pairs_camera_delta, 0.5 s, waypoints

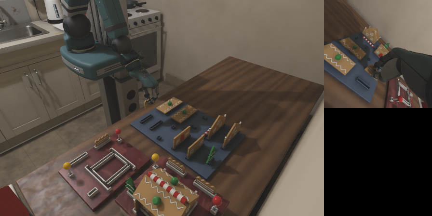R -46 -32 832, 4 82 57, 75 36 -56, 1, tips 15 37 124, 23 53 125, 6 52 125. Base. Camera 1456, 0 -79 -61

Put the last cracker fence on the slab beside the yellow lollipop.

position x=-7 y=-18 z=+5 rotation rx=+0.5 ry=-0.6 rz=-0.3 grip=-1 thumb thumb_x=+1 thumb_y=+10 thumb_z=-3 index index_x=-1 index_y=-5 index_z=-2 middle middle_x=+0 middle_y=-6 middle_z=-3 | base forward=+0 left=+0 turn_left=+0.0
